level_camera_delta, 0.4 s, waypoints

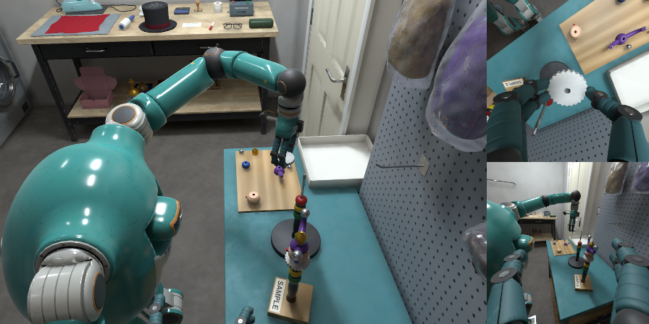R -72 523 254, 26 7 96, 96 -13 -25, 126, tips 0 -75 146, 12 74 147, -12 74 147. L 115 647 776, 0 100 -1, 50 0 87, 51, tips 0 34 145, 12 -34 146, -12 -33 146. Base. Camera 934, -1 65 76, 100 1 0

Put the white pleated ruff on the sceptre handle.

R500500500 L541448419500504500486t500490498i500508499m500508499 B500500500
